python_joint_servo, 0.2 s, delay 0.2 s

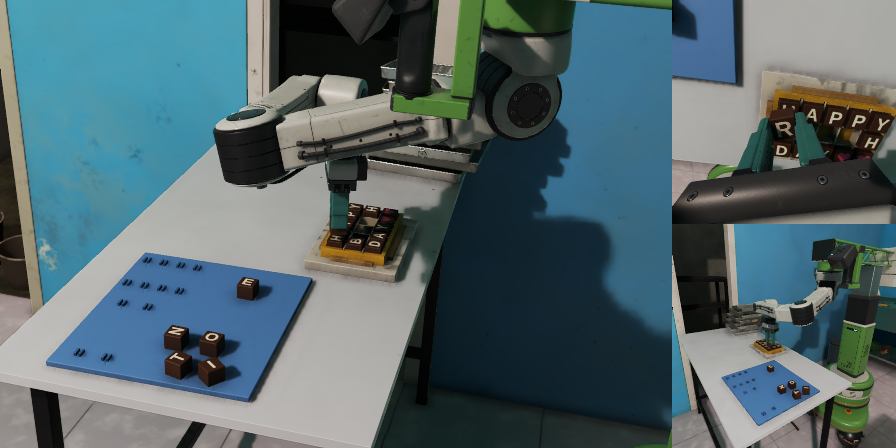R joints -30 80 100 123 -76 -87 67, 612 -175 95, 0 0 -100, 32 -95 0, 29. Torso joints 388. Base. Camera 289 1256 811, 20 -87 -45, -97 -24 4
arm.servo_j([-0.523, 1.392, 1.752, 2.142, -1.323, -1.521, 1.177])
arm.gripper.move(0.029)
torso.move(0.388)
base.move(0.000, 0.000, 0.000)

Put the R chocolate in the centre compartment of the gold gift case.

arm.servo_j([-0.275, 1.380, 1.752, 2.076, -1.311, -1.506, 1.304])
arm.gripper.move(0.027)
